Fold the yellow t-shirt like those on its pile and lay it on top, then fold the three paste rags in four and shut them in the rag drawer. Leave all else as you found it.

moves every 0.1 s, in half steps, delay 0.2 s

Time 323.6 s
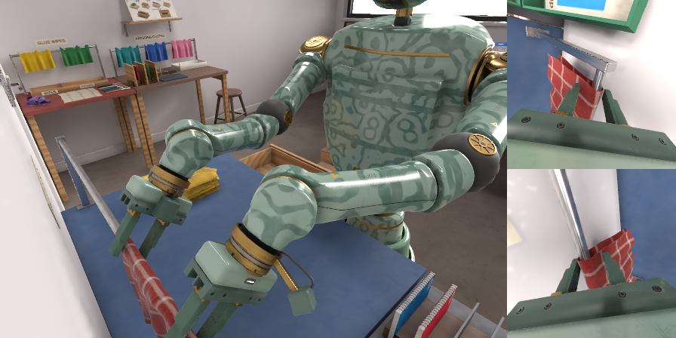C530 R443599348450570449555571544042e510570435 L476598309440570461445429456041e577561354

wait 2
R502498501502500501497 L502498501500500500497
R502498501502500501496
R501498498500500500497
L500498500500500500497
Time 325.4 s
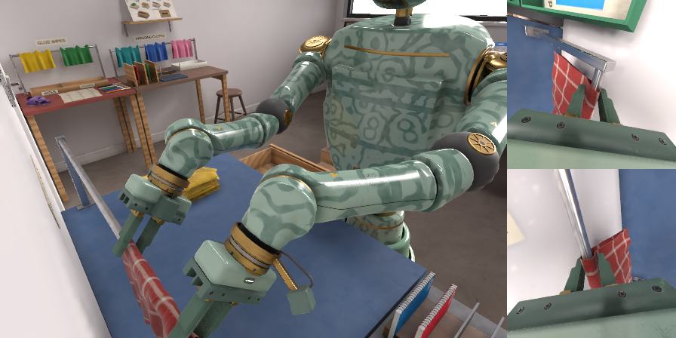C530 R442598347449570449554572544024e510570435 L475598309440570461445429456023e577561354

hold
hold
hold
hold
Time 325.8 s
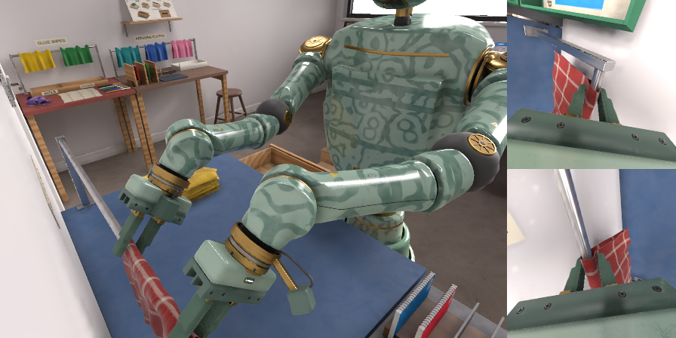C530 R442598347449570449554572544024e510570435 L475598309440570461445428457023e577561354

R505502504
R506500505
R509498508 L505500504
R510496506
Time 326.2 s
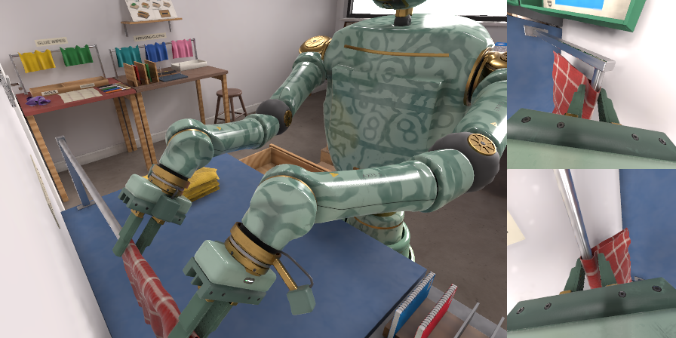C530 R443598347449570449554572544024e510570435 L475598309440570461445428457023e577561354

R510496506 L506500502
R510498506
R509498505 L505500504
R506498502 L503498503
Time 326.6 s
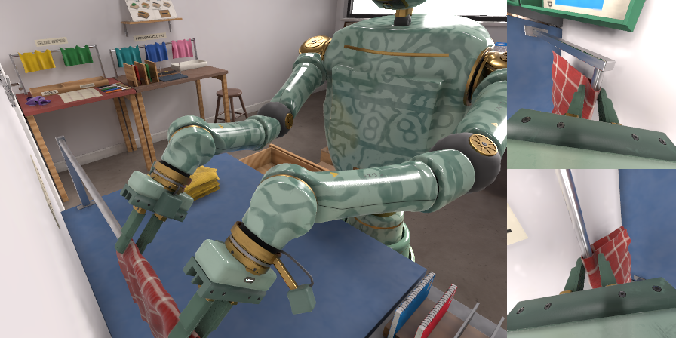C530 R444596348449569449554572544024e511573435 L476598309440570461445428457023e577561354

R502498501 L502496501
R500496500500500497497 L499496502501500498497
L499496502
R503496503500500500497 L502496501500500500497
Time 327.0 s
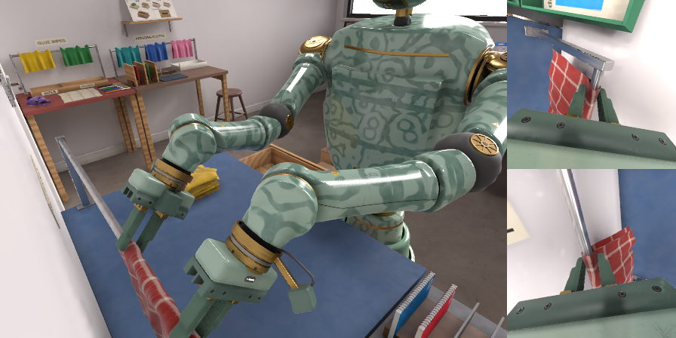C530 R444596348449570449555571544022e511572435 L476597309440570461445429456021e577560354

L504494501
R506496502 L506494502
L505494504
R505496504 L505494504
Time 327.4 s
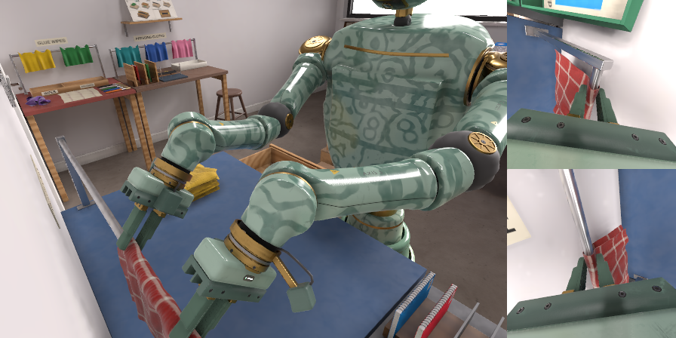C530 R444595349450570449555571544019e511572435 L476597309440570461445429456018e577560354

R505496504 L505494504
R505496504 L505494504
R505494504 L505494504
R505494504 L505494504
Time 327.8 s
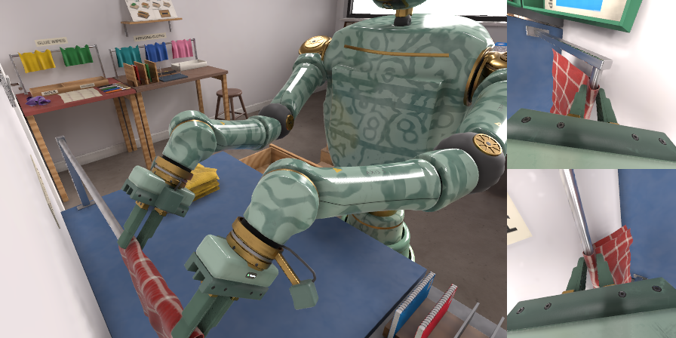C530 R444595349450570449555571544019e512573435 L476596309440570461445429456018e578561353

R505496504500500500497 L505494504
R503496503500502500496 L503494503
R503496503 L503496503500500500497
R502498501501500498497 L503496503
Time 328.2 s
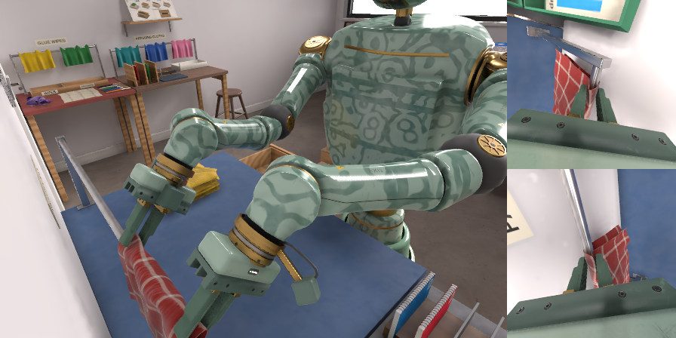C530 R445594349450570449555571543015e512574435 L477595310440570461445429456017e579561352

R503498503 L503496503
R503498503500500500497 L503496503500500500497
R503496503 L502496504
R502498501500500500497 L503496503500500500497
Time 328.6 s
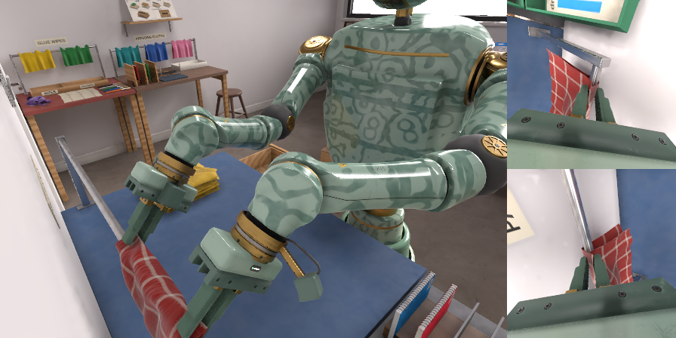C530 R446593350450570450555571544010e512574435 L478594310440570461445429456012e580561351

R502496501 L503496503
R502498501 L503498503500500500497
R500498500 L502498501
hold
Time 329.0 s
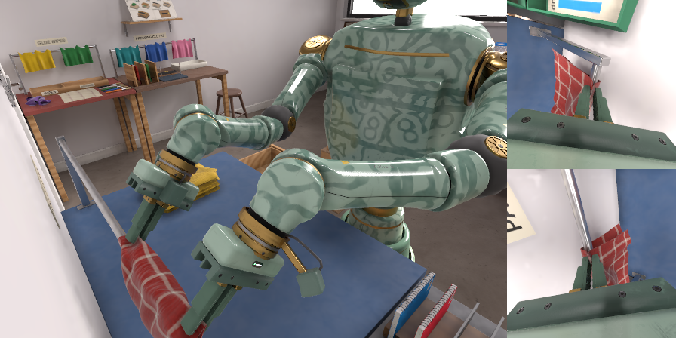C530 R447592350450570450555571544005e513575435 L478593311440570461445429456003e581561351

hold
hold
L500498500500500500496
hold
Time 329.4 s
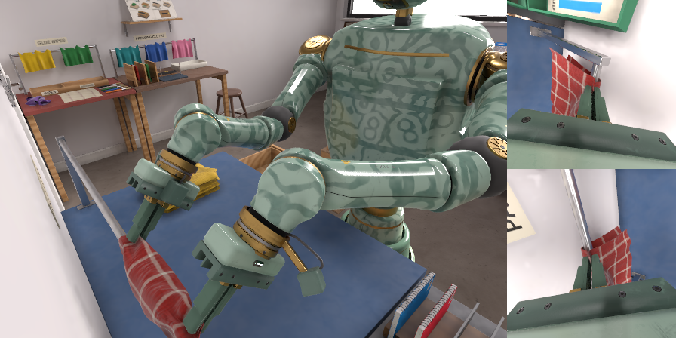C530 R447592350450570450555571544005e513575435 L478593311440570461445429456003e581561351

hold
L502500501500500500508
hold
L500500500
